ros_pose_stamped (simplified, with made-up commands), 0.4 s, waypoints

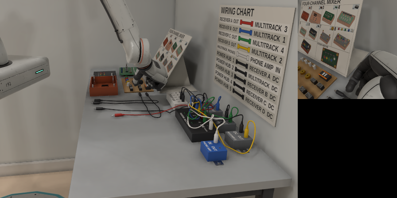R 492 401 75, -46 46 -76, 73 68 -3, 4, tips 25 48 155, 25 85 157, 9 62 106, -14 57 94, -30 56 84. Base. Camera 754 -726 422, -20 92 -34, 98 21 0
pose: {position: {x: 0.4918, y: 0.4008, z: 0.0746}, orientation: {x: -0.381, y: -0.857, z: -0.126, w: 0.324}}
gripper: {position: 0.0041}
thumb: {thumb_x: 0.0249, thumb_y: 0.0479, thumb_z: 0.1545}
index: {index_x: 0.0253, index_y: 0.0850, index_z: 0.1570}
middle: {middle_x: 0.0087, middle_y: 0.0615, middle_z: 0.1056}
ring: {ring_x: -0.0140, ring_y: 0.0574, ring_z: 0.0937}
little: {little_x: -0.0300, little_y: 0.0556, little_z: 0.0844}
base: {forward: 0.0000, left: 0.0000, turn_left: 0.000}

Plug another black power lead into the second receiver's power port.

pose: {position: {x: 0.4768, y: 0.4207, z: 0.0286}, orientation: {x: -0.513, y: -0.828, z: -0.180, w: 0.136}}
gripper: {position: 0.0043}
thumb: {thumb_x: 0.0250, thumb_y: 0.0473, thumb_z: 0.1547}
index: {index_x: 0.0251, index_y: 0.0845, index_z: 0.1569}
middle: {middle_x: 0.0084, middle_y: 0.0618, middle_z: 0.1063}
ring: {ring_x: -0.0140, ring_y: 0.0574, ring_z: 0.0935}
little: {little_x: -0.0304, little_y: 0.0557, little_z: 0.0847}
base: {forward: 0.0000, left: -0.0002, turn_left: 0.000}
